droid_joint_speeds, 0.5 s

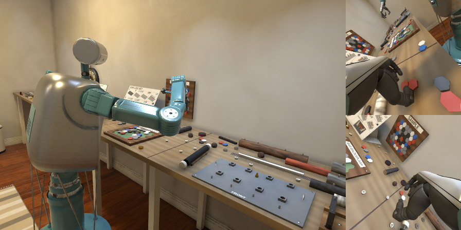R joints 84 50 -46 107 71 -83 19, 582 -221 189, 4 2 -100, 88 48 4, 23, tips 17 21 106, 16 73 107, 6 44 74. L joints 70 111 -82 94 146 -63 -98, 326 535 39, 3 -4 -100, -52 85 -5, 23, tips 17 -21 106, 16 -73 108, 6 -44 74. Torso joints 179. Base. Camera -157 -1073 446, 60 76 -22, 79 -61 5

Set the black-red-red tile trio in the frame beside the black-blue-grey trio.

[0.00, 0.00, 0.00, 0.00, 0.00, 0.00, 0.00, 0.76, 0.000, 0.000, 0.000, 0.000, 0.000, 0.000, 0.000, 0.000, 0.000, -0.01, -0.01, -0.01, -0.01, -0.01, 0.02, -0.01, 0.76, 0.000, 0.000, 0.000, 0.000, 0.000, 0.000, 0.000, 0.000, 0.000, 0.000, 0.000, 0.000, 0.000]
